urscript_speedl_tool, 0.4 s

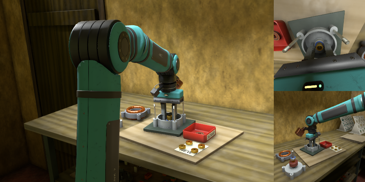R 99 462 1238, 0 100 0, -88 0 47, 31. Camera 509, -2 26 96, 100 7 0

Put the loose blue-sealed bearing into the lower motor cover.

speedl(in_tool([0.001, -0.002, 0.002, 0.01, 0.00, -0.14]), a=5)
rq_move(255)
